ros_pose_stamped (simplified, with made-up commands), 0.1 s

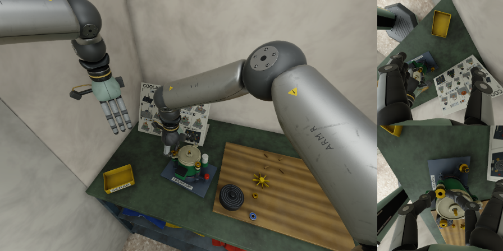R 566 58 1030, -1 1 -100, 87 -49 -1, 18, tips 0 -18 145, 23 103 129, 0 18 147, -23 102 129. L 587 247 1225, -1 0 -100, 87 49 0, 126, tips 0 76 145, 23 -74 147, 0 -74 147, -23 -74 147. Base. Head -1 45. Camera 137 1 1619, 70 -1 -71, -2 -100 0
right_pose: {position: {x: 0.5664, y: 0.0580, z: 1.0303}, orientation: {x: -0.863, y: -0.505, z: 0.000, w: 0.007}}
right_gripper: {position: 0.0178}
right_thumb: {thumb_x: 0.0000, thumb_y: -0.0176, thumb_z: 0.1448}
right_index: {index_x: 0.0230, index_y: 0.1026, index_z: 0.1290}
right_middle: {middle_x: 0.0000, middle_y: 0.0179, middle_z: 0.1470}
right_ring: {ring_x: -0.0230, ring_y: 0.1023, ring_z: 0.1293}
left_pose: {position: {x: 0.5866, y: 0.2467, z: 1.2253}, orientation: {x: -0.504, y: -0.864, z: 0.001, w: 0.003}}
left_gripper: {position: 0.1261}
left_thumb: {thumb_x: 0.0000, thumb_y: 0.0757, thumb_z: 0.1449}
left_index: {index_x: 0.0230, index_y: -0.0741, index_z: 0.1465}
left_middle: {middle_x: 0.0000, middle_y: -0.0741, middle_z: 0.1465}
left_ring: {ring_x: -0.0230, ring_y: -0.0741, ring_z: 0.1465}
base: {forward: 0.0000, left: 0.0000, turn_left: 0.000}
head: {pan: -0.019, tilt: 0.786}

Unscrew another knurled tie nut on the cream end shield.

right_pose: {position: {x: 0.5667, y: 0.0572, z: 1.0296}, orientation: {x: -0.864, y: -0.503, z: 0.000, w: 0.007}}
right_gripper: {position: 0.0028}
right_thumb: {thumb_x: 0.0000, thumb_y: -0.0189, thumb_z: 0.1438}
right_index: {index_x: 0.0230, index_y: 0.1029, index_z: 0.1288}
right_middle: {middle_x: 0.0000, middle_y: 0.0136, middle_z: 0.1450}
right_ring: {ring_x: -0.0230, ring_y: 0.1024, ring_z: 0.1295}
left_pose: {position: {x: 0.5870, y: 0.2463, z: 1.2251}, orientation: {x: -0.504, y: -0.864, z: 0.001, w: 0.004}}
base: {forward: -0.0001, left: 0.0001, turn_left: 0.000}
